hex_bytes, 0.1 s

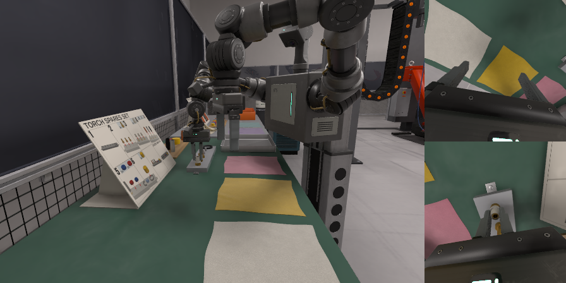R -71 292 956, 1 100 0, -99 1 10, 18. L 35 133 584, 0 100 0, -22 0 98, 110. Base. Camera 349, -1 23 97, 100 3 0

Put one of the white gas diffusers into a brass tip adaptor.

80980680C800800800FFF800800800800800800000800800800
